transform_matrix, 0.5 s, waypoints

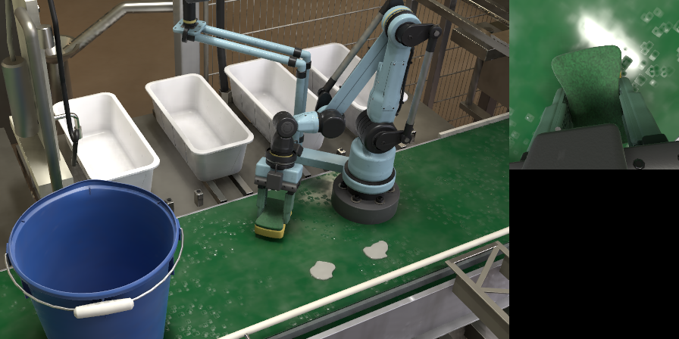R 155 -182 37, 27 2 -96, 0 -100 -2, 49. Camera 1304 92 1058, -77 -22 -60, -30 95 4
matrix: 0.964 0.003 0.267 0.155 -0.002 -1.000 0.018 -0.182 0.267 -0.018 -0.964 0.037; gripper: 0.049

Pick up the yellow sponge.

matrix: 0.843 -0.534 0.072 0.177 -0.537 -0.841 0.055 -0.108 0.031 -0.085 -0.996 0.084; gripper: 0.047
